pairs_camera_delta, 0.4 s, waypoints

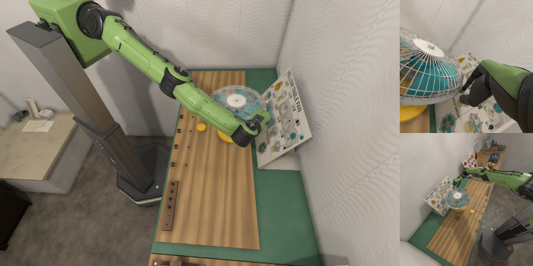R 247 -35 860, 31 29 91, 52 -85 9, 11, tips 15 29 124, 15 66 126, 7 43 74, -10 40 66. Base. Camera 887, -7 -61 -79

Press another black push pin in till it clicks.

position x=-4 y=+4 z=+2 rotation rx=+0.0 ry=+0.1 rz=+0.1 grip=-1 thumb thumb_x=+0 thumb_y=+0 thumb_z=+0 index index_x=+0 index_y=-2 index_z=+0 middle middle_x=+0 middle_y=+0 middle_z=+0 ring ring_x=+0 ring_y=+0 ring_z=+0 | base forward=+0 left=+0 turn_left=+0.0
